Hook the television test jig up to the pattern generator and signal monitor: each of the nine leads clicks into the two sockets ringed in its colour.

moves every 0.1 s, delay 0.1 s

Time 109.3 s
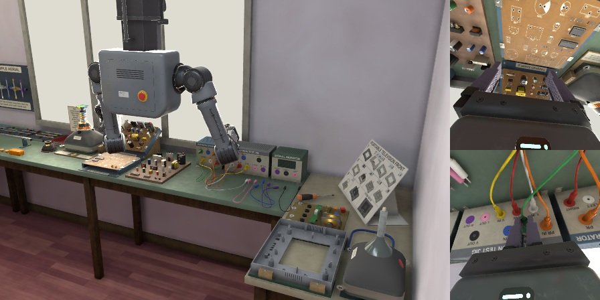C519 R515695789521585548408500540013e505646673 L343676814515592536408500539094e369651722

R502499503
hold
R501499504
hold
R502499504
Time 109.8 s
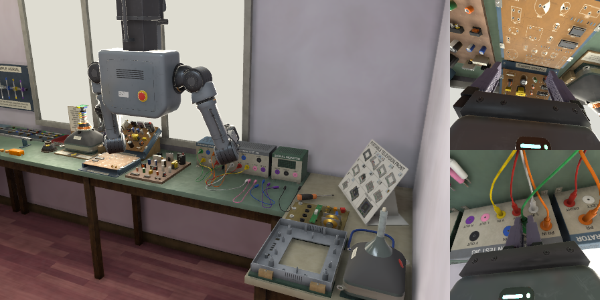C519 R515695789521586547408500540013e505646674 L343676814515592536408500539094e369651722

hold
R501498504
R502497504
R503498503
hold
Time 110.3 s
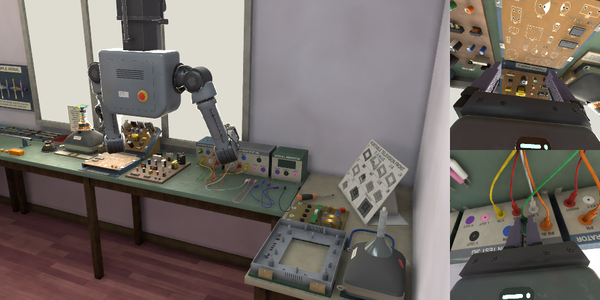C519 R515695789521586547408501540013e505646674 L343676814515592536408500539094e369651722

R504499504
hold
R503500504
R500499503
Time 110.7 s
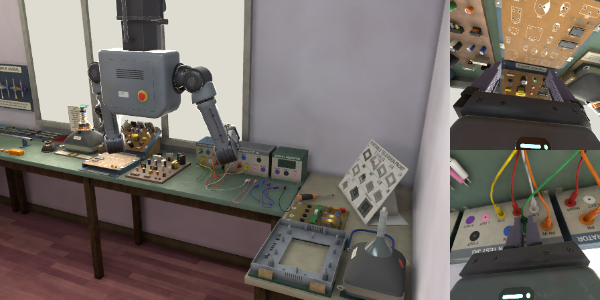C519 R516695789521585547408500540013e505646674 L343676814515592536408500539094e369651722

hold
R499499502
R500499503
R501499504500500501500
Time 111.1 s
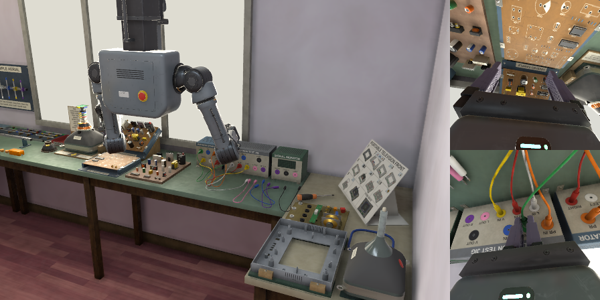C519 R516695790521585548408501540013e505646674 L343676814515592536408500539094e369651722

hold
R501500502500500500500
R501500502
R501500503500500500500
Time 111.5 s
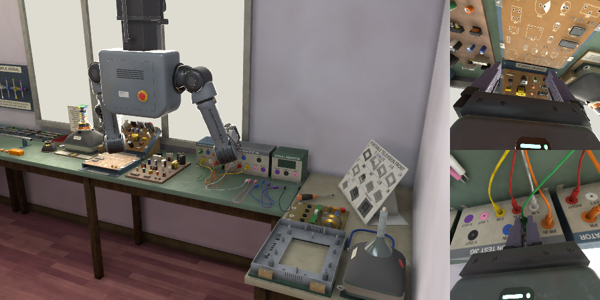C519 R516695791521586547408500540013e504646676 L343676814515592536408500539094e369651722

R502500503
R502500503500501500500
hold
R502500503
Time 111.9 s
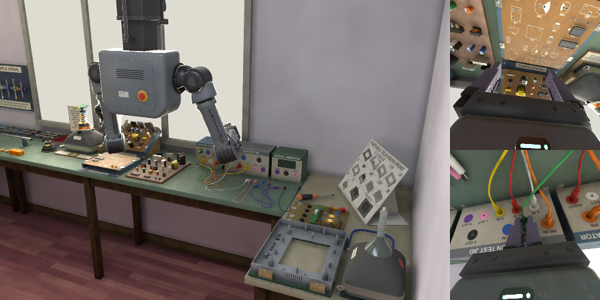C519 R516695791521586546409500541013e504646677 L343676814515592536408500539094e369651722

R503500504500500500500
hold
hold
R502499503
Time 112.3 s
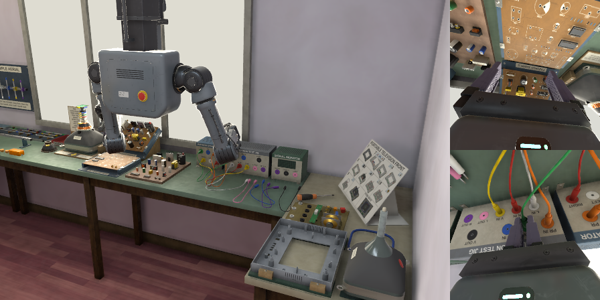C519 R516695792521586546409500541013e504647677 L343676814515592536408500539094e369651722

R502499503500500500500
hold
R503499504500500500500
hold
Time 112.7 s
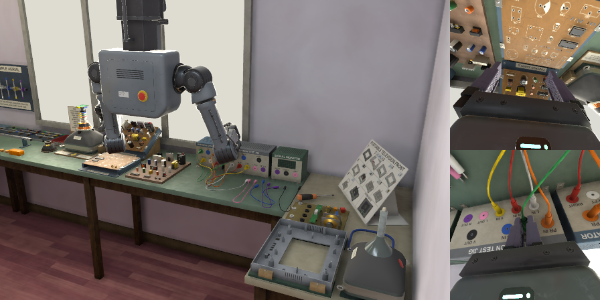C519 R517695792521587545409500541013e503647678 L343676814515592536408500539094e369651722

R503499504
R503499504500501500500
hold
R503500504500500500500
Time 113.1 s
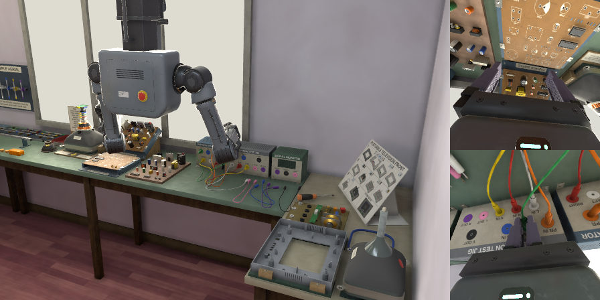C519 R517695792520587544409500542013e502647679 L343677814515592536408500539094e369651722

R501499502
hold
hold
hold
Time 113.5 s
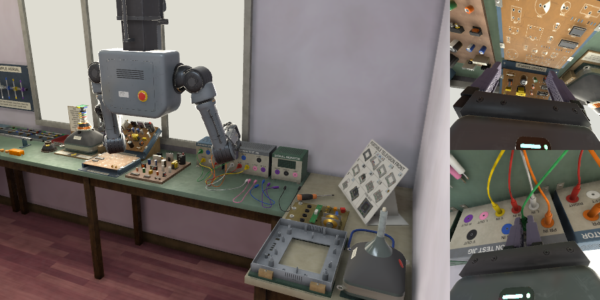C519 R517695792520588544409500542013e502647679 L343676814515592536408500539094e369651722

hold
R502498503501499500500
R503496504502498500500
R505495508503498499500
R506494512503499498500
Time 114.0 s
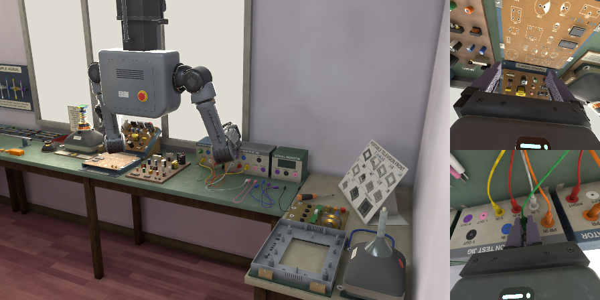C519 R517695792519588544409500541013e501647679 L343676814515592536408500539094e369651722

R508493515504500498500
R509492517
R510491519
hold
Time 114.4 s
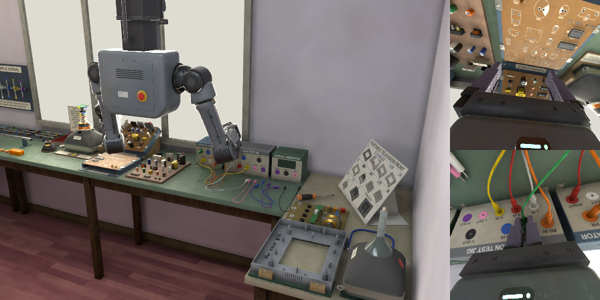C519 R517695792520588544408501540013e502647680 L342677813515592535408500539094e369651722

hold
R509492517
R506496509503500499500
R502499501501500500500
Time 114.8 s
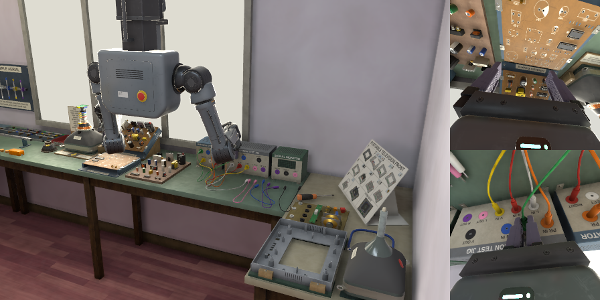C519 R517695792519588543408501540013e501647681 L342677813515592535408500539094e369651722

R501500500
hold
hold
R501500500500500500510
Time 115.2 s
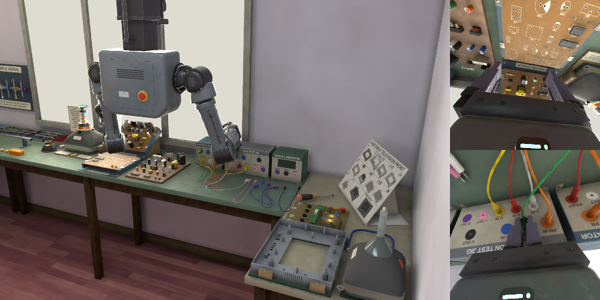C519 R517695792519588544408500540013e501647679 L343676814515592536408500539094e369651722

R501500500500500500508
hold
hold
hold
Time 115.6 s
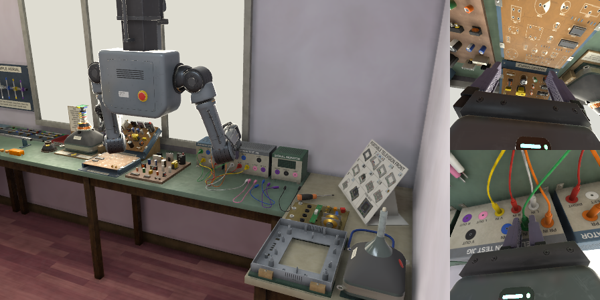C519 R517695792519588544408500540023e501647679 L343676814515592536408500539094e369651722

R500500500
R499495498
R498487495
R499484486499501501500
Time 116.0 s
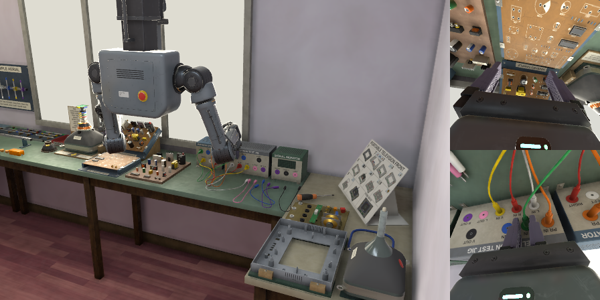C519 R517694792519588544408500540021e501648679 L343676814515592536408500539094e369651722

R501486474498503501500
R504493463497505501500
R508500455496506502500
R510505451496507502500
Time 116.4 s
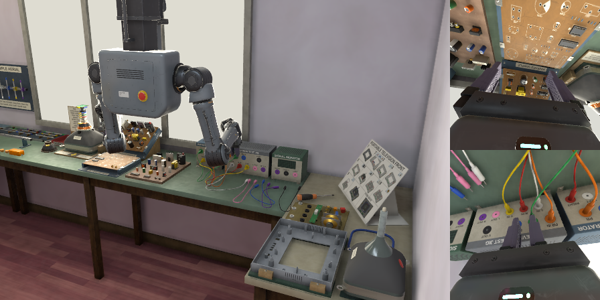C519 R517688781520589541410500544021e493650672 L343676814515592536408500539094e369651722

R510508451496508502500
R510511455496506502500
R508516462e495493471
R506518472e510490468
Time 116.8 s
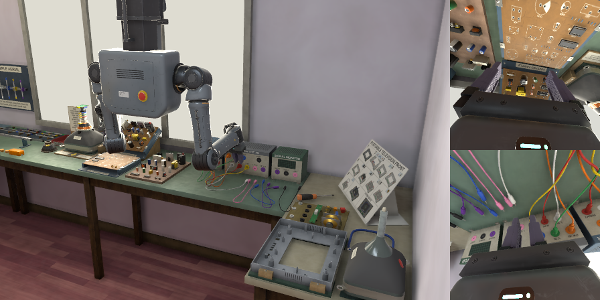C519 R522692760521592534415500553021e480650661 L343676814515592536408500539094e369651722

R506515481e510491476
R502509490e505495487
R500504497e502498494
Re500500498
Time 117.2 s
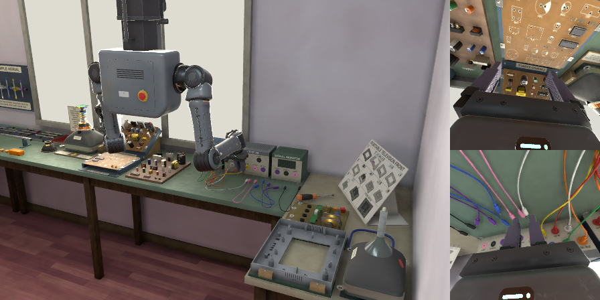C519 R524698751521592533415500553021e484646650 L343676814515592536408500539094e369651722

hold
hold
R500499500500500500492
hold
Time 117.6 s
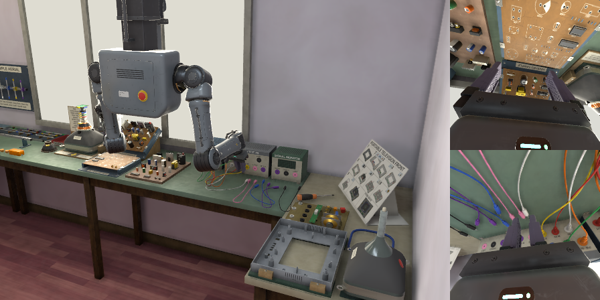C519 R524698751521592533415500553021e484646650 L343676814515592536408500539094e369651722

R500500500
hold
hold
hold
R502503501499501501500
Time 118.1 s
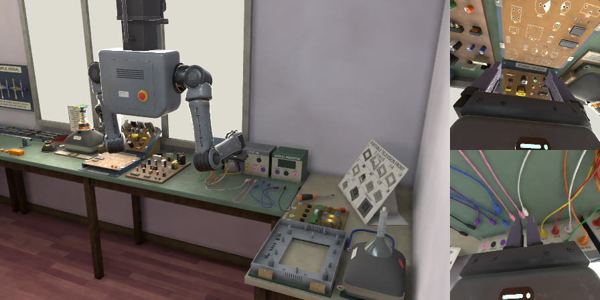C519 R524698751521592533415500553013e484646650 L343676814515592536408500539094e369651722

R506507501496501503500
R507516502494500504500
R506529503495500503500
R505534501496500502500
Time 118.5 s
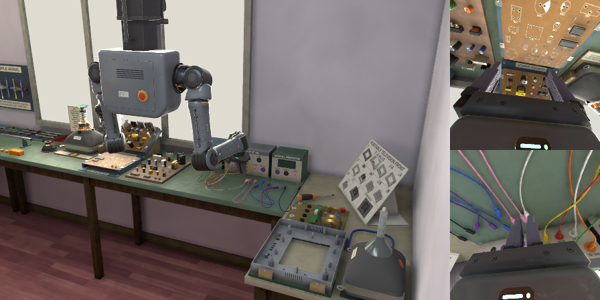C519 R527704752517595528415500553013e482648657 L343676814515592536408500539094e369651722

R504531498
R500524500
R499518500
R500512500
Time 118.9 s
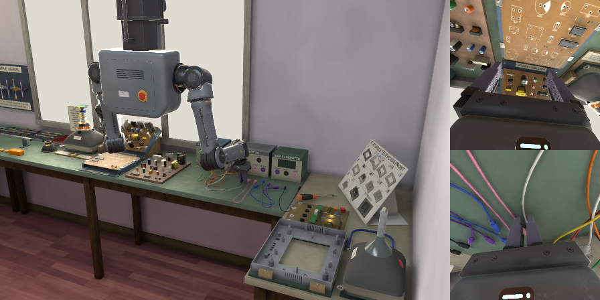C519 R528716752516596525415500553013e490647657 L343676814515592536408500539094e369651722

hold
hold
hold
R500500499500500500487
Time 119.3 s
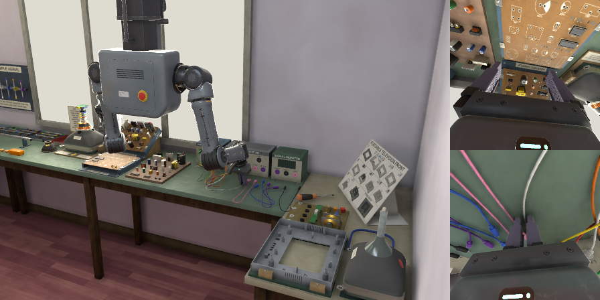C519 R528718752516595525415500553013e491647656 L343676814515592536408500539094e369651722

hold
R500500500
hold
hold
